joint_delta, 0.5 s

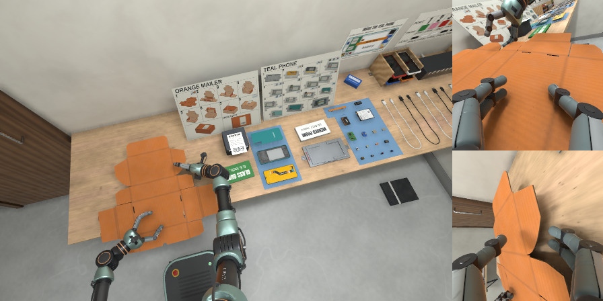R joints 20 8 56 70 -56 77, 628 -149 68, 51 70 -50, -4 -56 -83, 66, tips 0 -42 146, 12 41 147, -12 41 146. L joints -17 -4 82 81 -51 -40, 409 29 25, 54 -78 -32, -83 -41 -38, 66, tips 0 42 146, 12 -41 147, -12 -41 146. Torso joints 863. Base. Camera 221 -301 1094, 39 -7 -92, -24 -97 -3

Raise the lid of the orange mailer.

R544464437482521465500t500501500i500500500m500500500 L504498511455493568502t500502500i500500499m500501499
